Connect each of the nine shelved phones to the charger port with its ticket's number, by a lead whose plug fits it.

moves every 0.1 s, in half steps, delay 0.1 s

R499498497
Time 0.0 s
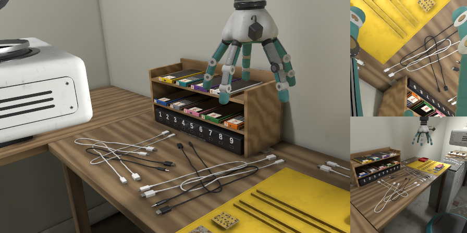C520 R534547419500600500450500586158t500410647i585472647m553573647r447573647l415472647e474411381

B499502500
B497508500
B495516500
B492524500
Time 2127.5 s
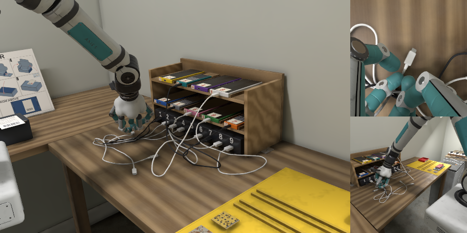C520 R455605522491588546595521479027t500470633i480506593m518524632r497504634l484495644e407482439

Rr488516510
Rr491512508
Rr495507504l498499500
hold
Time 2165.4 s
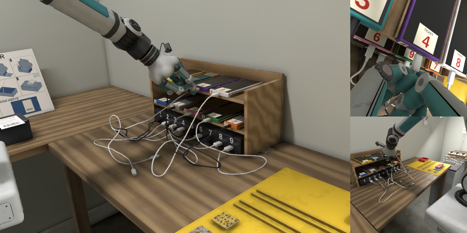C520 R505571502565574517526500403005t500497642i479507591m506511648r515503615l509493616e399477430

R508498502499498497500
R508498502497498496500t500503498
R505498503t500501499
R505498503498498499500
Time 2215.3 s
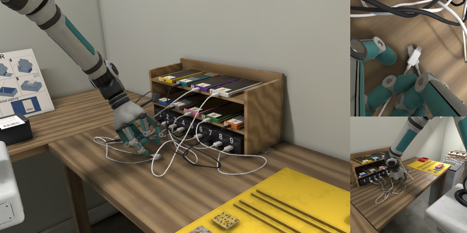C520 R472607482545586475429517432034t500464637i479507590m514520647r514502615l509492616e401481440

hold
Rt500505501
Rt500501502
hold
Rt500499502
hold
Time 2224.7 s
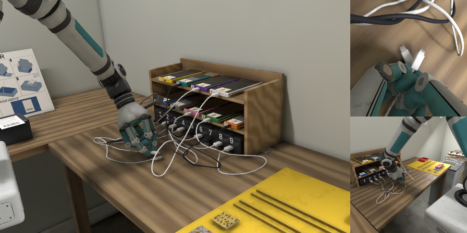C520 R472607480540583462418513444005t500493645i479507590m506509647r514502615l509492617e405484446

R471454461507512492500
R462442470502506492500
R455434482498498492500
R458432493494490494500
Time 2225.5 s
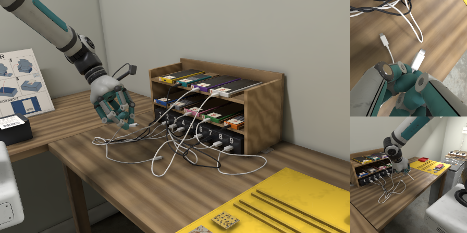C520 R460581478551580469428520433005t500493645i479507590m506509647r514502615l509492617e386474424

R501446539498466503500
R500460541501464503500
R501476539501464503500
R501486539499466502500
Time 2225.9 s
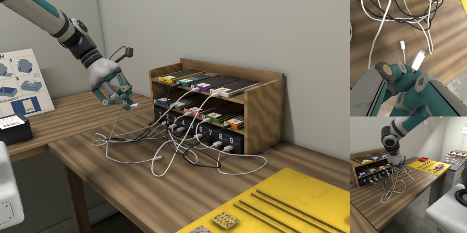C520 R460572487556581483448518416005t500493645i479507590m506509647r514502615l509492617e383473419

R503492540499466502500
R503496540499464502500
R501496539499464502500
R501494539499464502500
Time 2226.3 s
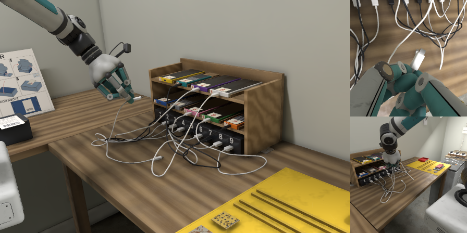C520 R460571497558582497472516405005t500493645i479507590m506509647r514502615l509492617e383473419

R501494539498466503500
R502494538498466503500
R504494539499464502500
R501490539499464502500
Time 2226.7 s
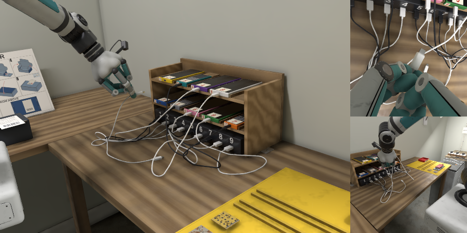C520 R461571506555583509495514401005t500493645i479507590m506509647r514502615l509492617e383473420

R501484539499466502500
R501480539499466502500
R504478539499464502500
R508480539499468502500
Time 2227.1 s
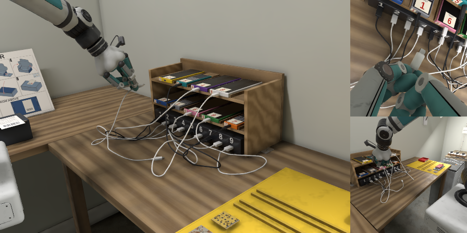C520 R461567515550584521521512403005t500493645i479507590m506509647r514502615l509492617e384473420

R513482539500472500500
R526492540500482500500
R541500537
R545506534500498500500
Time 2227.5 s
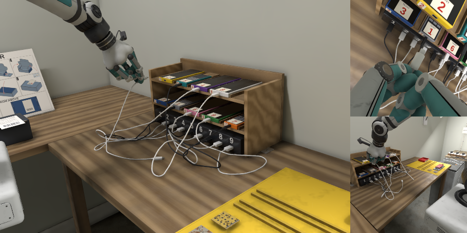C520 R467565526545584529537512408005t500493645i479507590m506509647r514502615l509492617e389474427

R539510529
R530514521
R520516513
R511514509
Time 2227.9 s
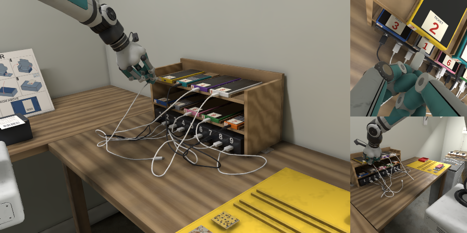C520 R473569532545584529537512408005t500493645i479507590m506509647r514502615l509492617e394477434

R507510504
hold
R501500498
hold
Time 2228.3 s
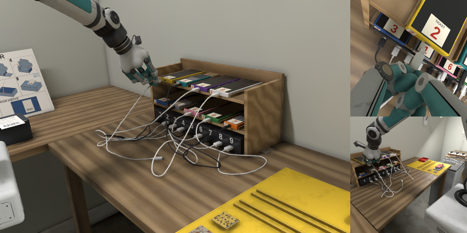C520 R475570533545584529537512408005t500493645i479507590m506509647r514502615l509492617e395477435

hold
R502498501491504504500
R505496503483510509500
R506496506481512510500
R507496504482512508500
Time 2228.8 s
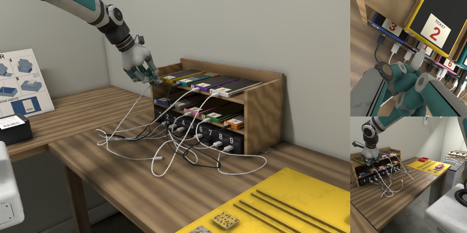C520 R475570533543588520533506406005t500493645i479507590m506509647r514502615l509492617e397479439

R504496500490508506500
hold
hold
hold
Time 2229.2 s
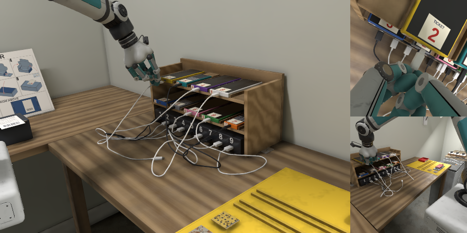C520 R476570533540591512528500404005t500493645i479507590m506509647r514502615l509492617e399481443

R501498498
R503498499
R504498500
hold
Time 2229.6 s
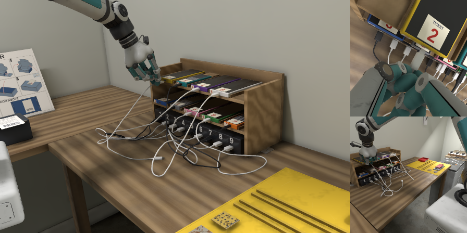C520 R477570534540591512528500404005t500493645i479507590m506509647r514502615l509492617e400482444

R503498499
hold
R501498498
R501498498
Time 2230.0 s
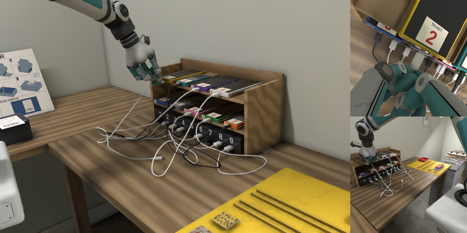C520 R477570534540591512528500404005t500494645i479507590m506509647r514502615l509492617e400482444

R503498499
hold
R503498499
R502498501
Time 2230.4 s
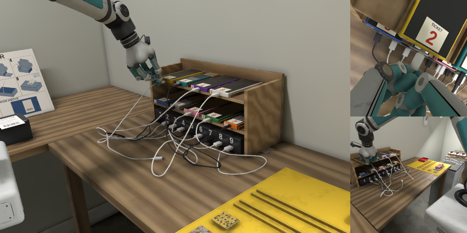C520 R477570534540591512528500404005t500494645i479507590m506509647r514502615l509492617e400482444

R502498501
hold
R504496500
hold
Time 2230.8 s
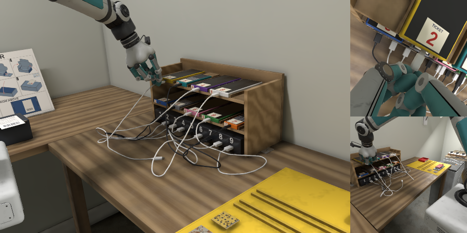C520 R478570534540591512528500404004t500494645i479507590m505510647r514502615l509492617e401482445

Rt500501499m498495498l502504496
Rt500500499m499494497
Rm500493497
Rt500501499
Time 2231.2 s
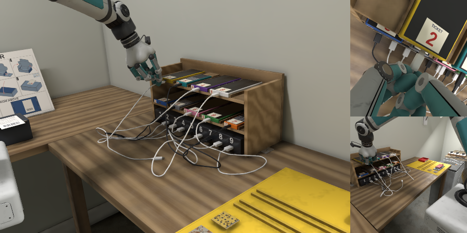C520 R478570534540591512528500404005t500493644i479507590m505509647r514502615l509492617e401482445

R503498499t500503498
Rt500505497m500493497
R501496498
R499496497
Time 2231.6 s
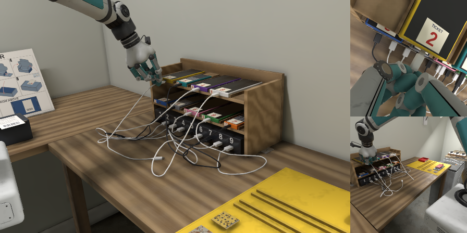C520 R478571534540591512528500404005t500494644i479507590m505509647r514502615l509492617e401482445

hold
R499496497
R497496496
hold
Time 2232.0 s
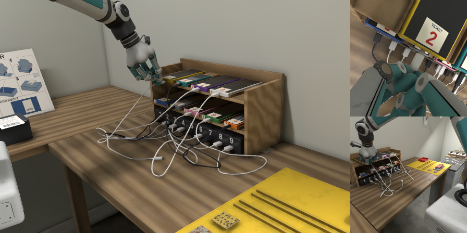C520 R477570534540591512528500404005t500494644i479507590m506509647r514502615l509492617e400482444

R498496499t500504498m498496498
Rt500506497m498495498
Rt500508495
R501498498m499494497
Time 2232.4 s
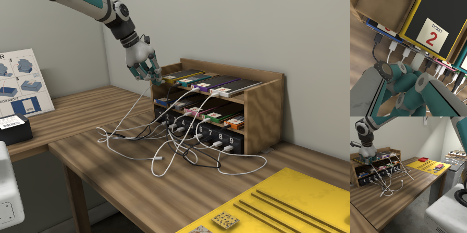C520 R477570535540591512528500404005t500494645i479507590m506509647r514502615l509492617e400482444

Rm500493497
R501498498
hold
R501498498
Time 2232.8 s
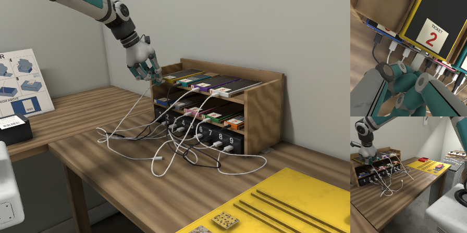C520 R477570535540591512528500404004t500495643i479507590m506510647r514502615l509492617e400482445

R503496499
hold
hold
hold
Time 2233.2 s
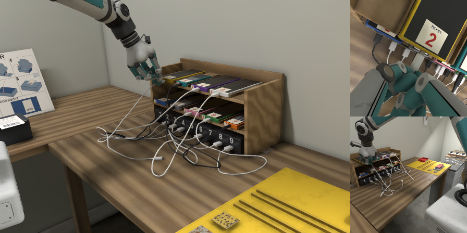C520 R478570535540591512528500404004t500496643i479507590m505510647r514502615l509492617e400482445

R503498499
hold
Rt500499500
Rt500496501
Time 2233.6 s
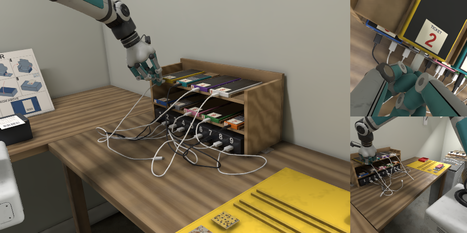C520 R478570535540591512528500404004t500496643i479507590m505510647r514502615l509492617e401482445

hold
Rt500497501
R502496501499500497500t500500499
Rt500503498m499495497
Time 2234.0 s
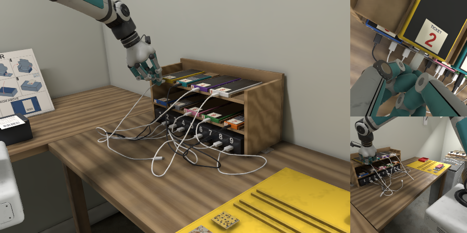C520 R478570535541591512528500404005t500493643i479507590m505508647r514502615l509492617e401482445

R503496499500498496500
R503498499500498496500
R503498499500498496500
R504498500499498497500
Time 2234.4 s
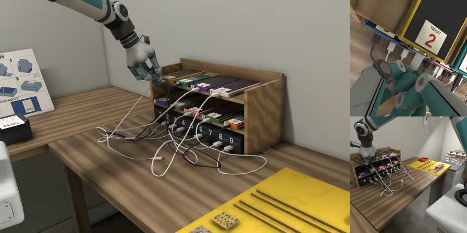C520 R478570535543590512529499404004t500494642i479507590m505508646r514502615l509492617e400482445

R503498502499498497500
R503498502500498496500t500505498
R503496502500498496500t500506497
R503496502500500496500t500507496
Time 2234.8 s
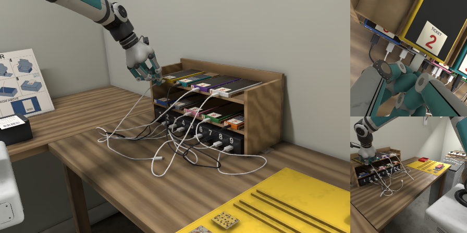C520 R478570535544589512531497405004t500495642i479507590m505509646r514502615l509492617e400482445

Rt500507496
Rt500506497
Rt500504497
hold
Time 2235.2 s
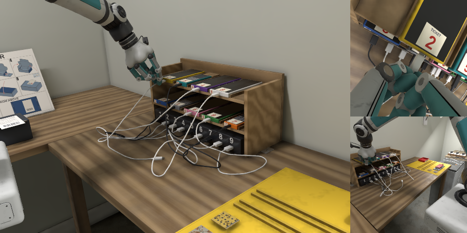C520 R478570536546588511530496405004t500496643i479507590m505510647r514502615l509492617e400482445

hold
hold
hold
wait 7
R503496499499498497500r499494494l503506494
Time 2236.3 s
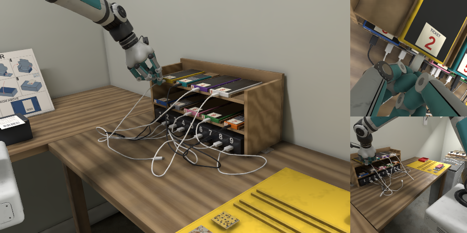C520 R478570536546588511530496405004t500496642i479507590m505510647r514502615l509492617e400482446

R503496502t500505497
R503498502499498497500t500506496
R505498503499498497500t500507495
R505498503498498495500t500508495
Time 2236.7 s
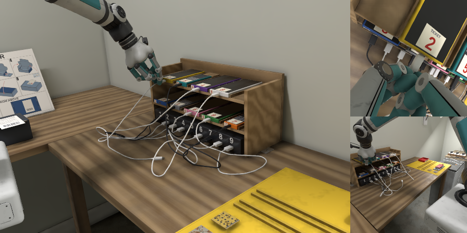C520 R478570536547588511532495405004t500496642i479507590m505510647r514503615l509492616e400483446

R505498503t500507496
R505500503499498497500
R506498501499498497500
R506498501
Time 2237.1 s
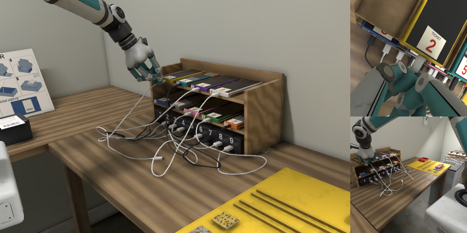C520 R478570536549587510533492406004t500497642i479507590m505511647r514503615l509492616e400483447

hold
hold
R504498500503500499500t500497501r499495496l502505495
R504498497504502500500t500495502
R502496497505502503500
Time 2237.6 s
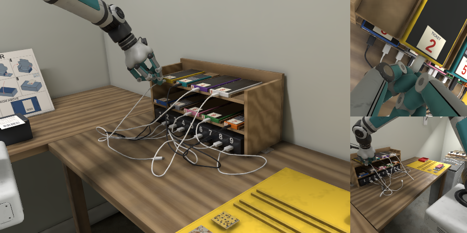C520 R479570536549587511532494405004t500495642i479507590m505510647r514503615l509492616e400483446

R499496497505502503500t500496501
R497498496505504503500t500498500
R497498496505504503500t500501499
hold
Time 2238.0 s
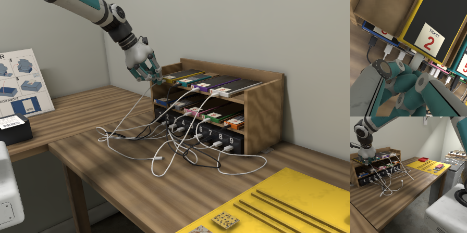C520 R478570536547587512530497405005t500492643i479507590m505508646r514503615l509492616e399482445

R499498497502500501500
hold
hold
hold
hold
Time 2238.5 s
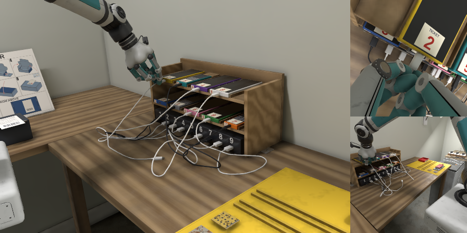C520 R478570536546588513530498405004t500493643i479507590m505508646r514503615l509492616e399482445

hold
Rt500495501m502502501
Rm502502500
Rt500495501m502502500
Rt500495501m502502500
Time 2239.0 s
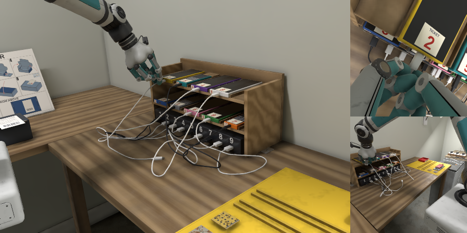C520 R478570536546588513530498405007t500490643i479507590m506509646r514503615l509492616e399482445

Rt500495501m502502500
Rt500495501m502502500
Rt500495501m502502500
Rt500495501m502502500
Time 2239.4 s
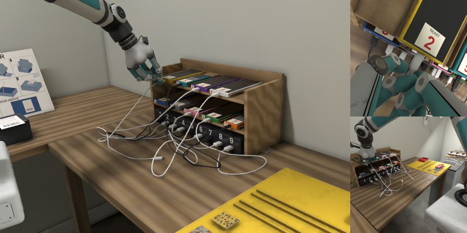C520 R478570536546588513530498405013t500484644i479507590m508511646r514503615l509492616e399482445

Rt500495501m502503500
Rt500495501
Rt500495501m502503500
Rt500495501
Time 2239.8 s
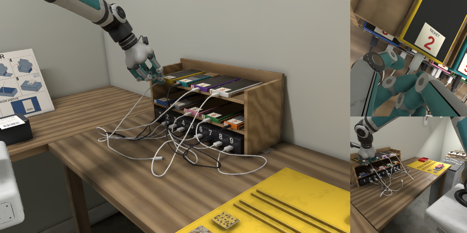C520 R478570536546588513530498405020t500477646i479507590m510514646r514503615l509492616e399482445

R497496496t500486500m506509501r497485485l507513484
R489488491505502496500
R481478485511506492500t500491498
R479474479512506491500t500499497l507512484
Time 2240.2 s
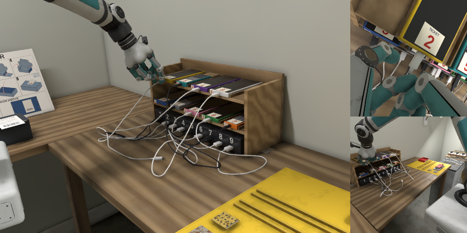C520 R477570535548587514529499404033t500465646i479507590m515520647r514502614l509493616e398481443

R481478480511506492500t500502497m501501500r497485485
R488486489t500504497
R496494495501502498500t500504497
Rt500504497
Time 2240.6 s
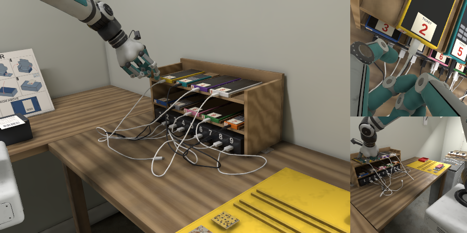C520 R474565532553583518525505403036t500465643i479507590m517523647r514502614l509493616e394478437

Rt500504496
Rt500484501m498497500r496487501l504512500
Rt500493498r490495509l493508510
Rt500496498m498497500r482506516l482505515
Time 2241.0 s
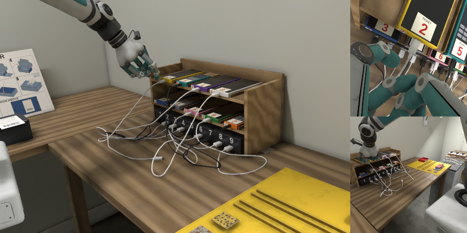C520 R474565532553583518525505403037t500461640i480507591m516522647r513501619l508493620e394478437

Rt500504497r481507515l481503515
Rt500502498r483510514l481500513
Rr485513512l480496511
Rt500498502r487516510l480495509
